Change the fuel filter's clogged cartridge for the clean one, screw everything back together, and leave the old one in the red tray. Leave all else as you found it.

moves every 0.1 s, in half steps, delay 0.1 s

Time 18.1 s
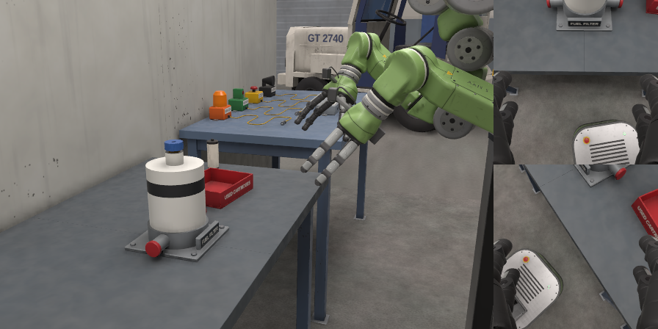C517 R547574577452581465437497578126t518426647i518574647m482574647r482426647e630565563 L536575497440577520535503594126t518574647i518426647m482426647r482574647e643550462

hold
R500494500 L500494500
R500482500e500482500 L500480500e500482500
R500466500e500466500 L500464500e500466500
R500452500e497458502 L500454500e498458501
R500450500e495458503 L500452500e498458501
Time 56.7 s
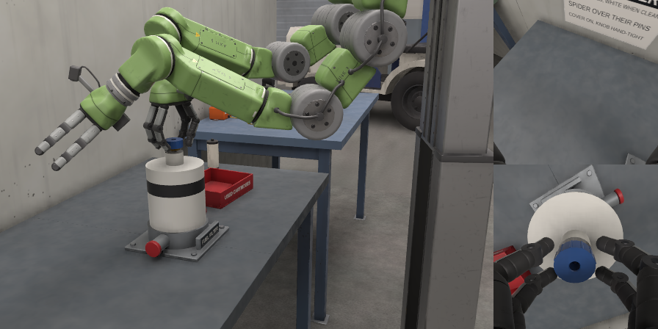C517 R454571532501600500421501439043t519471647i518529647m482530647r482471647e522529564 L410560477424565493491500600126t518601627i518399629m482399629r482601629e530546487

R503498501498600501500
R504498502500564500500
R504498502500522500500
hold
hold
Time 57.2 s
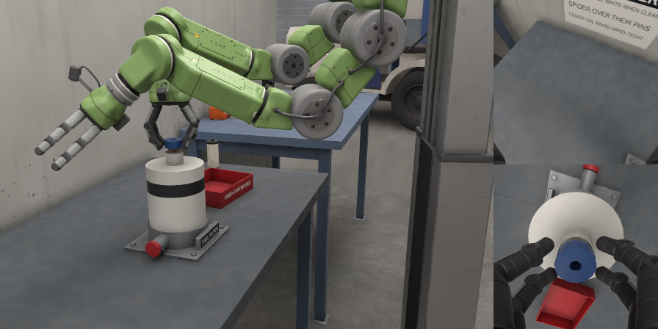C517 R454571532501600500400501504043t519471647i518529647m482530647r482471647e521530564 L410560477424565493491500600126t518601627i518399629m482399629r482601629e530546487

R501498502500498500500t500503500i500497500m500497500r500503500
R501498502500496500500t500508500i500491500m500491500r500508500
R504498502500494500500t500512500i500488500m500488500r500512500
R504498502500488500500t500510497i500485495m500486496r500514496
R504498502500452500500t500501500i500498500m500499500r500501500
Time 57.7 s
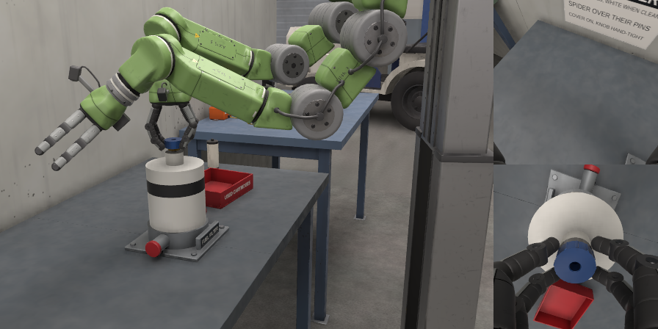C517 R454571532501600500400501502028t519478647i518522647m482522647r482478647e521530564 L410560477424565493491500600126t518601627i518399629m482399629r482601629e530546487

R504498502498412501500t500502500i500496499m500496499r500504499
R504496502498392501500t500516495i500477491m500477491r500523491
R504498502500390500500t500529486i500460477m500459478r500540478
R503498501500390500500t499531482i500456470m500456471r500544471
R501496502500390500500t499523487i500463477m500463478r500538478
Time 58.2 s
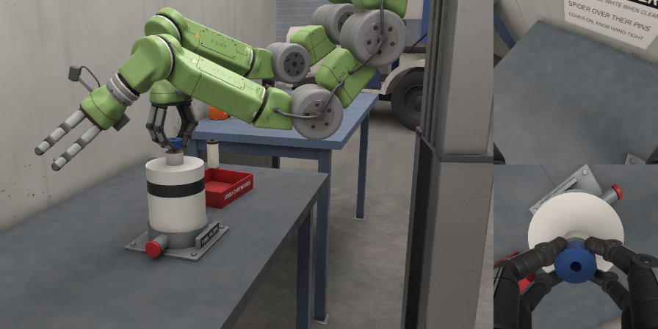C517 R455571532501600500427501432015t520486645i518517646m482517646r482482646e522529564 L410560477424565493491500600126t518601627i518399629m482399629r482601629e530546487

R502496503500390500500t498518491i500469484m500470485r500532484
R501496502498390501500t498515493i500473487m500474488r500528487
R501496502498390501500t498513494i500476489m500477489r500525489
R501496502500390500500t499512495i500478490m500478491r500524490
R501496502500390500500t499511495i500479490m500480491r500522490
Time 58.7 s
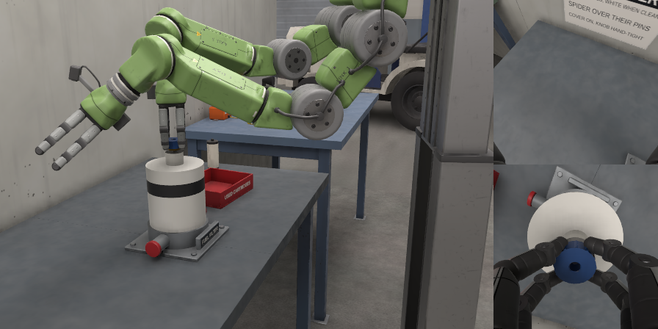C517 R455571532500600500522500403015t520485645i518516646m482517646r482482646e523527564 L410560477424565493491500600126t518601627i518399629m482399629r482601629e530546487

R501496502500390500500i500479491r500522491
R501496502500390500500t498510496i500480492m500481492r500521492e501480502 Le497502499
R501496502500390500500i500481492r500520492
R501496502498392501500m500482492
R500496500498392501500t499510496
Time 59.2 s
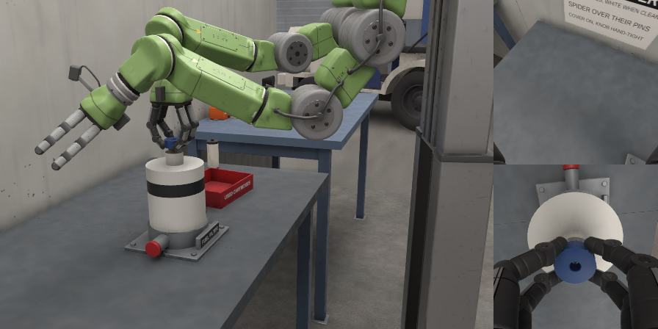C517 R455571532500600500595500470016t519485645i518516646m482517646r482482646e523523565 L410560477424565493491500600126t518601627i518399629m482399629r482601629e530546487

R502496499500390500500t499509496i500482492m500482493r500519492
R502496499500390500500
R503498501500390500500
R503498501498390501500
R503498501498390501500
